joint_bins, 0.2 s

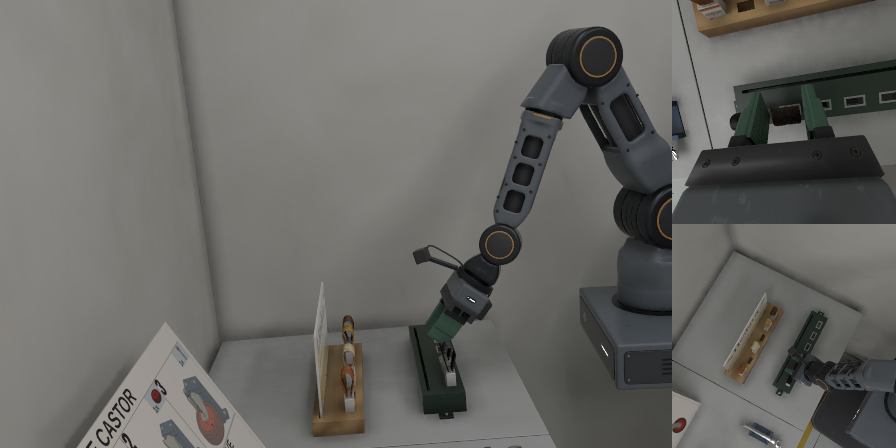R joints -18 19 139 29 -17 162, 459 105 113, 62 5 -79, 9 -100 0, 39. Torso joints 559. Camera 451 1373 602, 13 -97 -22, -99 -11 -10

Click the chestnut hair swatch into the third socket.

136 117 123 144 142 104 106 128
